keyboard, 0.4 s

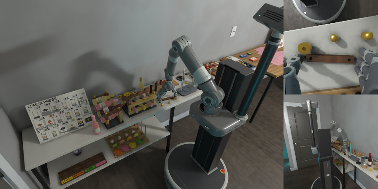R 226 1084 1330, 0 100 -1, -95 -1 -31, 149, tips 0 -87 176, 30 85 178, 0 85 178, -30 85 178. Base. Camera 1906, -1 62 79, 100 1 0

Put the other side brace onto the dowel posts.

> f1 x8 thumb 0 6 0 index 0 -5 0 middle 0 -5 0 ring 0 -4 0
